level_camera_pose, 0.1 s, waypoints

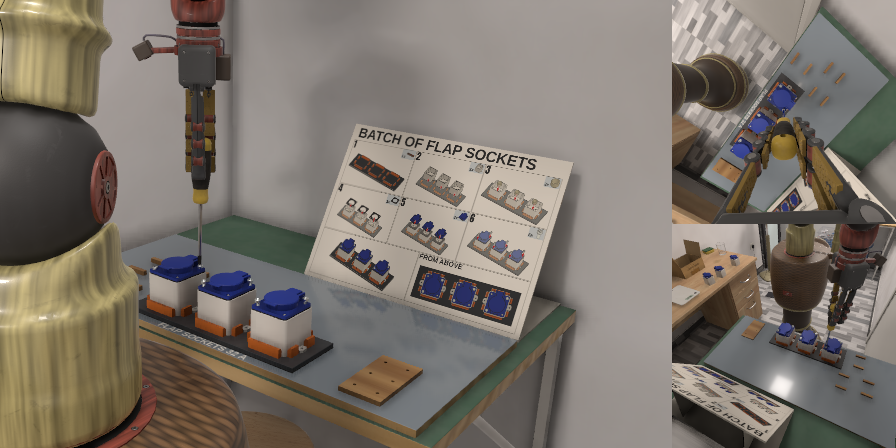R -194 304 1189, 0 100 0, -9 0 100, 31. Camera 559, 1 31 95, 100 -5 0
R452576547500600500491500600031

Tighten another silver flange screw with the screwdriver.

R451576548500600500429500570022
